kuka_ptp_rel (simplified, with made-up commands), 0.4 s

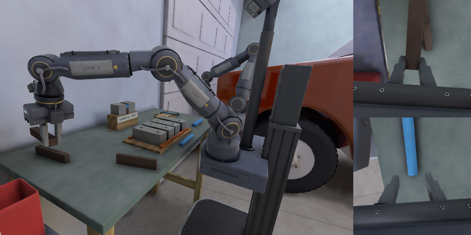R joints 0 -5 -4 128 -13 57 -86, 292 -237 906, 0 16 -99, 100 -1 0, 47. L joints 37 39 -4 45 -5 77 -50, 506 605 924, 17 -3 -98, -15 -99 0, 23. Torso joints 424. Base. Camera -53 894 1167, 41 -87 -27, -89 -44 7

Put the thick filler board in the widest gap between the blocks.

L: PTP_REL {A1 -7.51, A2 -13.99, A3 -0.95, A4 25.48, A5 -3.02, A6 -8.28, A7 9.36}
L: GRIP(16.6)
